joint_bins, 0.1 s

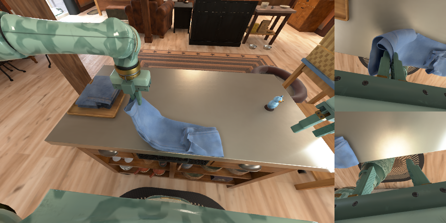R joints 80 89 -68 119 137 -110 66, 353 -397 1085, 1 18 -98, 0 -98 -18, 66. L joints 111 38 -103 112 130 -99 102, 428 149 1077, 0 0 -100, -1 -100 0, 5. Torso joints 370. Base. Head 6 52. Camera 130 9 1406, 62 6 -78, 10 -100 0

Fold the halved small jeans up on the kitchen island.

128 128 128 128 128 128 128 152 128 128 128 128 128 128 128 9 128 128 120 128 128 128
